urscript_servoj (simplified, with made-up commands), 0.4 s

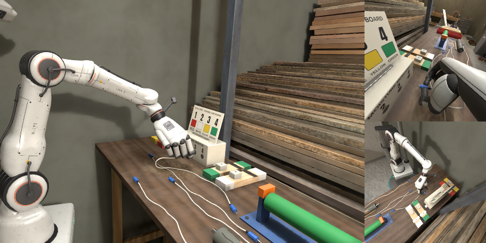R joints -28 7 106 -66 74 111, 631 136 42, 37 13 -92, 26 -97 -4, 0, tips 25 51 155, 27 79 157, 9 64 89, -14 60 79, -31 59 72. Torso joints 318. Base. Camera 266 -809 443, 33 91 -24, 94 -33 5
servoj([-0.4895, 0.1305, 1.8429, -1.1489, 1.2909, 1.9339])
rq_move(255)
set_thumb([0.025, 0.051, 0.155])
set_index([0.027, 0.079, 0.157])
set_middle([0.009, 0.064, 0.089])
set_ring([-0.014, 0.060, 0.079])
set_little([-0.031, 0.059, 0.072])
set_torso([0.318])
set_base([0.000, 0.000, 0.0000])

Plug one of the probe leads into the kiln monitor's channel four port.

servoj([-0.4815, 0.2147, 1.7870, -1.2094, 1.3377, 2.0333])
rq_move(254)
set_thumb([0.025, 0.058, 0.152])
set_index([0.027, 0.071, 0.153])
set_ring([-0.014, 0.060, 0.080])
set_little([-0.030, 0.059, 0.073])
set_base([0.000, 0.000, 0.0001])
